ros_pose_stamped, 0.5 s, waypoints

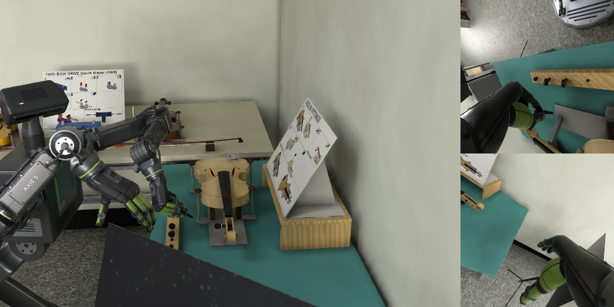R 410 -432 329, 0 0 -100, 100 0 0, 96, tips 15 -12 123, 21 106 124, 4 106 125, -13 107 122, -28 104 102. L 462 -1 124, 79 20 -58, 28 73 62, 0, tips 15 -39 125, 17 -56 126, 7 -45 63, -10 -43 56, -22 -42 51. Base. Camera 738 -1493 931, -8 92 -38, 100 7 -2
right_pose: {position: {x: 0.4100, y: -0.4325, z: 0.3285}, orientation: {x: -0.707, y: -0.707, z: 0.000, w: 0.001}}
right_gripper: {position: 0.0960}
right_thumb: {thumb_x: 0.0149, thumb_y: -0.0120, thumb_z: 0.1231}
right_index: {index_x: 0.0211, index_y: 0.1056, index_z: 0.1242}
right_middle: {middle_x: 0.0039, middle_y: 0.1063, middle_z: 0.1253}
right_ring: {ring_x: -0.0125, ring_y: 0.1067, ring_z: 0.1216}
right_little: {little_x: -0.0281, little_y: 0.1043, little_z: 0.1022}
left_pose: {position: {x: 0.4619, y: -0.0006, z: 0.1240}, orientation: {x: 0.274, y: 0.847, z: 0.242, w: 0.386}}
left_gripper: {position: 0.0000}
left_thumb: {thumb_x: 0.0154, thumb_y: -0.0395, thumb_z: 0.1246}
left_index: {index_x: 0.0165, index_y: -0.0561, index_z: 0.1258}
left_middle: {middle_x: 0.0066, middle_y: -0.0450, middle_z: 0.0627}
left_ring: {ring_x: -0.0103, ring_y: -0.0427, ring_z: 0.0557}
left_little: {little_x: -0.0220, little_y: -0.0418, little_z: 0.0509}
base: {forward: 0.0000, left: 0.0000, turn_left: 0.000}

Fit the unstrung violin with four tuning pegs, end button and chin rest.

right_pose: {position: {x: 0.4098, y: -0.4328, z: 0.3285}, orientation: {x: -0.707, y: -0.707, z: 0.000, w: 0.001}}
left_pose: {position: {x: 0.4906, y: -0.0447, z: 0.1176}, orientation: {x: 0.440, y: 0.686, z: 0.347, w: 0.464}}
left_gripper: {position: 0.0006}
left_thumb: {thumb_x: 0.0180, thumb_y: -0.0534, thumb_z: 0.1196}
left_index: {index_x: 0.0186, index_y: -0.0421, index_z: 0.1207}
left_middle: {middle_x: 0.0066, middle_y: -0.0451, middle_z: 0.0627}
left_ring: {ring_x: -0.0107, ring_y: -0.0430, ring_z: 0.0552}
left_little: {little_x: -0.0217, little_y: -0.0420, little_z: 0.0510}
